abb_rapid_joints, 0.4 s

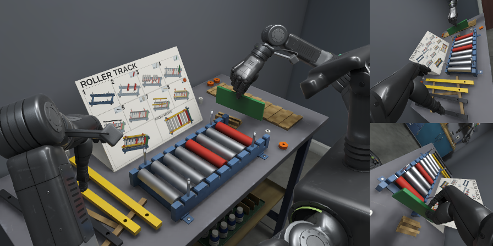R joints 112 57 -72 94 118 -81 -54, 522 -222 163, 26 0 -97, -4 100 -1, 0, tips 15 36 124, 17 55 126, 6 45 63, -10 41 56, -22 41 51. L joints 123 75 -62 86 119 -96 -24, 447 392 284, 11 -13 -99, -63 76 -17, 96, tips 15 12 123, 21 -106 124, 4 -106 125, -13 -107 122, -28 -104 102. Torso joints 144. Base. Camera 1 607 693, 57 -60 -56, -72 -70 2
T_ROB_R: MoveAbsJ [112.4,57.0,-72.5,94.3,118.0,-80.9,-54.5], vmax, fine, tool0;
T_ROB_R: g_MoveTo 0.0;
T_ROB_R: Set_thumb [15.3,35.9,124.2];
T_ROB_R: Set_index [17.1,55.4,125.6];
T_ROB_R: Set_middle [6.1,45.2,63.3];
T_ROB_R: Set_ring [-10.2,41.4,56.4];
T_ROB_R: Set_little [-21.7,41.4,51.2];
T_ROB_L: MoveAbsJ [123.5,74.7,-62.1,85.6,119.0,-96.5,-23.9], vmax, fine, tool0;
T_ROB_L: g_MoveTo 96.0;
T_ROB_L: Set_thumb [15.0,12.0,123.1];
T_ROB_L: Set_index [21.1,-105.7,124.2];
T_ROB_L: Set_middle [4.0,-106.2,125.3];
T_ROB_L: Set_ring [-12.5,-106.9,121.5];
T_ROB_L: Set_little [-28.1,-104.4,102.2];
Set_torso [144.1];
Set_base [0.0,0.0,0.0];

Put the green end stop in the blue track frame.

T_ROB_R: MoveAbsJ [113.2,61.4,-74.2,107.9,116.8,-74.5,-44.2], vmax, fine, tool0;
T_ROB_R: Set_thumb [16.9,50.1,119.5];
T_ROB_R: Set_index [18.9,41.0,119.8];
T_ROB_R: Set_middle [6.0,45.3,63.1];
T_ROB_R: Set_ring [-10.1,43.4,55.4];
T_ROB_R: Set_little [-21.1,40.9,51.6];
T_ROB_L: MoveAbsJ [123.5,74.6,-62.1,85.5,118.9,-96.4,-23.9], vmax, fine, tool0;
